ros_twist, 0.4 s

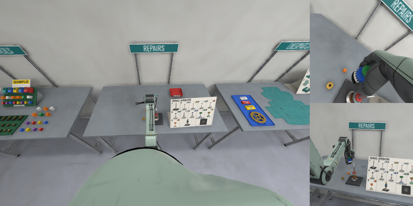R 671 -155 194, -1 0 -100, 95 -31 -1, 42, tips 19 23 149, 31 84 150, 8 83 150, -14 51 67. Base. Head -18 51. Camera 103 -23 954, 60 -20 -78, -31 -95 0

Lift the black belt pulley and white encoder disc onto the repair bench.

twist: {linear: {x: 0.121, y: 0.143, z: -0.148}, angular: {x: 0.00, y: 0.00, z: 0.25}}
gripper: {position: 0.027}
thumb: {thumb_x: 0.000, thumb_y: 0.000, thumb_z: 0.000}
index: {index_x: 0.000, index_y: 0.000, index_z: 0.000}
middle: {middle_x: 0.000, middle_y: 0.000, middle_z: 0.000}
ring: {ring_x: 0.000, ring_y: 0.000, ring_z: 0.000}
cmd_vel: {linear: {x: 0.000, y: 0.000}, angular: {z: 0.000}}
head: {pan: 0.00, tilt: 0.00}
